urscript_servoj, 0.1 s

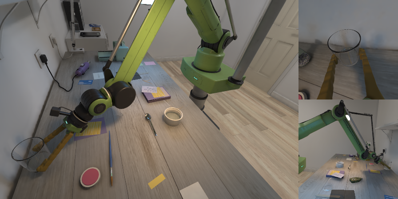R joints -21 59 144 -1 33 1, 988 369 29, 78 30 -55, 36 -93 0, 73. Torso joints 218. Camera 751 698 490, -31 -72 -62, -94 33 8
servoj([-0.3749, 1.0275, 2.5062, -0.0221, 0.5731, 0.0168])
rq_move(61)
set_torso([0.218])

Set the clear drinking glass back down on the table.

servoj([-0.3752, 1.0110, 2.5134, -0.0204, 0.5730, 0.0164])
rq_move(1)
